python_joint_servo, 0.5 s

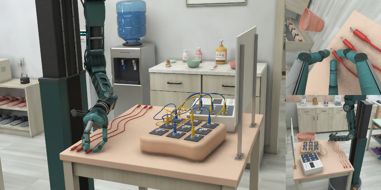R joints 49 -22 90 -104 -37 -66, 188 -306 20, 6 -65 -76, -7 76 -65, 21, tips 0 -19 152, 16 9 152, -16 9 152. Torso joints 795. Base. Camera 912 -1449 552, -39 89 -24, 92 39 -4
arm.servo_j([0.850, -0.376, 1.568, -1.809, -0.643, -1.157])
arm.gripper.move(0.021)
arm.move_thumb(0.000, -0.019, 0.152)
arm.move_index(0.016, 0.009, 0.152)
arm.move_middle(-0.016, 0.009, 0.152)
torso.move(0.795)
base.move(0.000, 0.000, 0.000)

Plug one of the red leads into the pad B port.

arm.servo_j([0.760, -0.344, 1.362, -2.111, -0.868, -0.816])
arm.gripper.move(0.019)
arm.move_thumb(0.000, -0.017, 0.152)
arm.move_index(0.015, 0.009, 0.153)
arm.move_middle(-0.015, 0.009, 0.152)
